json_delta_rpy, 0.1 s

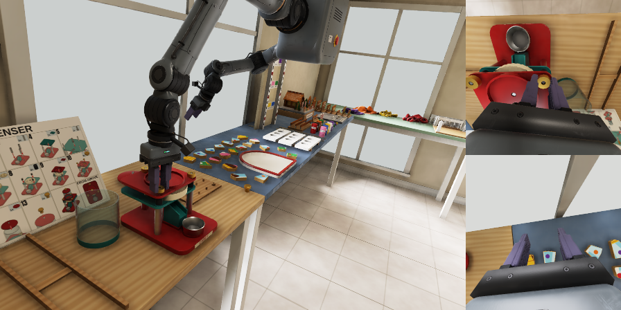R 486 95 198, 55 -3 -84, 1 -100 4, 57. L 119 711 172, 1 0 -100, 20 98 0, 24. Base. Camera -370 1253 550, 43 -83 -35, -86 -50 12

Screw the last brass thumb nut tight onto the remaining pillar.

{"left": {"position": {"x": 0.1, "y": 0.5, "z": -0.1}, "rotation": {"roll": 0.0, "pitch": 0.0, "yaw": -12.0}, "grip": 0.12}}
